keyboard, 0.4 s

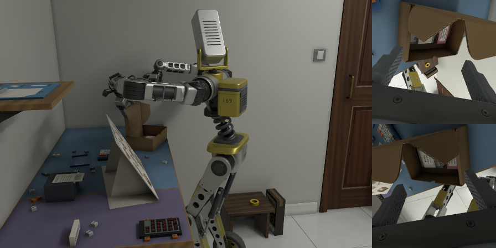R -208 441 2038, -19 82 -55, 22 58 78, 86. L -298 442 1731, 15 81 56, 24 -58 78, 86. Base. Camera 685, 0 29 96, 100 1 0

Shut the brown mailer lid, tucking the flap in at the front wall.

R> a22 f15 s3 k13 e1 l17 z9 L> a16 f15 w14 i2 q1 l21 z9
